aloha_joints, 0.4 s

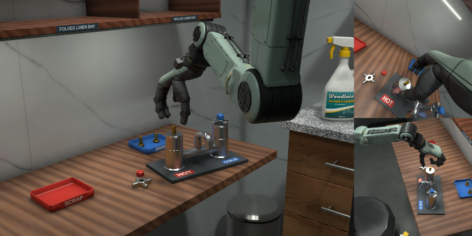R joints 45 1 107 16 -75 -25, 472 -296 171, 0 0 -100, 94 -34 0, 64, tips 20 14 148, 30 98 150, 8 97 150, -13 49 80. Torso joints 818. Camera -122 720 517, 48 -83 -29, -87 -49 -1
[0.793, 0.026, 1.873, 0.277, -1.308, -0.439, 0.56, 0.020, 0.014, 0.148, 0.030, 0.098, 0.150, 0.008, 0.097, 0.150, -0.013, 0.049, 0.080, 0.818]

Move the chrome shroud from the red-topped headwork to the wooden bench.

[0.789, 0.010, 1.783, 0.276, -1.207, -0.468, 0.56, 0.019, 0.014, 0.148, 0.030, 0.098, 0.150, 0.008, 0.097, 0.150, -0.013, 0.049, 0.080, 0.818]
